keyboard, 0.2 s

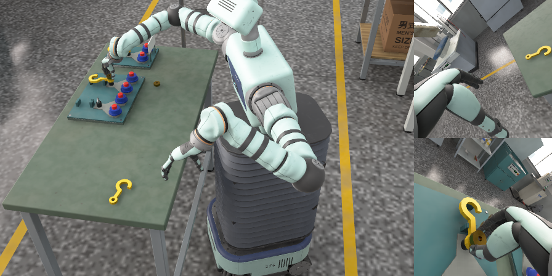R -452 1156 1731, 0 100 -1, -70 1 72, 22, tips 12 22 104, 18 57 105, 3 55 105. L -86 934 918, 0 100 0, 98 0 22, 81, tips 13 10 103, 18 -89 104, 3 -89 105. Base. Camera 2022, -1 66 75, 100 2 0

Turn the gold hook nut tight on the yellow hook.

R> a1 e10 thumb -2 -9 2 index 0 7 2 middle 0 3 0
